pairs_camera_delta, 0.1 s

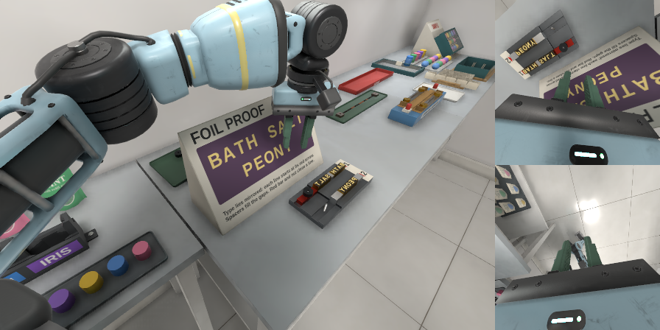R 437 205 156, -2 76 65, 63 51 -58, 26. L 101 -50 485, -1 76 65, -100 -2 0, 26. Base. Head 21 40. Camera 1242, 0 -76 -65

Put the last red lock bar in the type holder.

R: position x=+0 y=+0 z=+0 | L: position x=-33 y=-44 z=-15 rotation rx=+0.0 ry=-4.6 rz=-3.9
